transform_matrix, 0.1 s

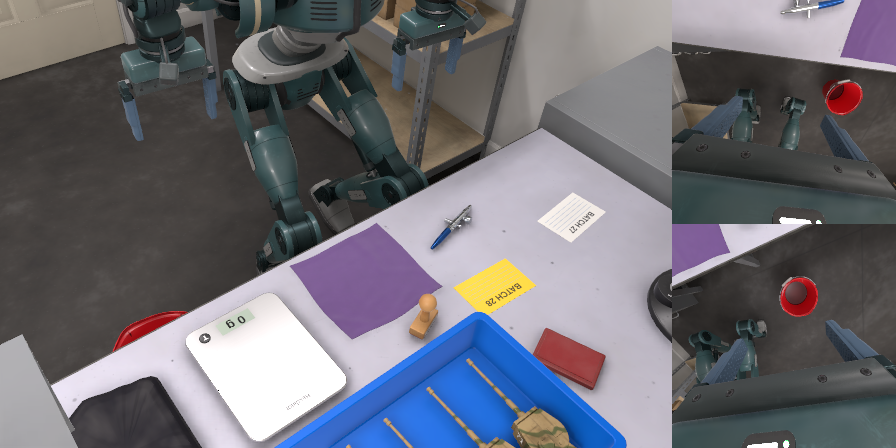R 367 -471 257, 0 0 -100, 0 -100 0, 110. L 417 -17 235, 0 0 -100, 0 -100 0, 110. Base. Camera 1181 -689 846, -59 38 -71, 51 86 3
right matrix: 1.000 -0.002 0.000 0.367 -0.002 -1.000 0.000 -0.471 0.000 0.000 -1.000 0.257; gripper: 0.110
left matrix: 1.000 0.001 0.000 0.417 0.001 -1.000 -0.001 -0.017 0.000 0.001 -1.000 0.235; gripper: 0.110
base: 0.000 0.000 0.000

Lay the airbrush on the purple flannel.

left matrix: 1.000 0.000 0.000 0.416 0.000 -1.000 0.000 -0.018 0.000 0.000 -1.000 0.235
base: 0.055 -0.018 -0.053
